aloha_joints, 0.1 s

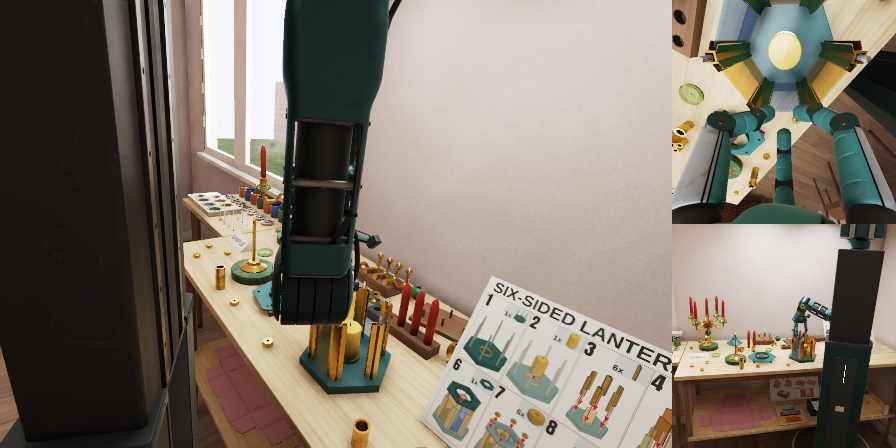R joints -84 -5 117 -33 -88 -127, 170 297 181, -1 2 -100, -90 -43 -1, 25, tips 0 -21 152, 18 10 153, -18 10 152. Torso joints 832. Base. Camera 8 -346 544, 24 91 -33, 97 -23 9
[-1.469, -0.082, 2.044, -0.576, -1.539, -2.213, 0.17, 0.000, -0.021, 0.152, 0.018, 0.010, 0.153, -0.018, 0.010, 0.152, 0.832, 0.000, 0.000, 0.000]

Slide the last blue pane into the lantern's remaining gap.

[-1.468, -0.062, 2.100, -0.576, -1.605, -2.256, 0.17, 0.000, -0.021, 0.152, 0.018, 0.011, 0.153, -0.017, 0.011, 0.152, 0.832, 0.000, 0.000, 0.000]
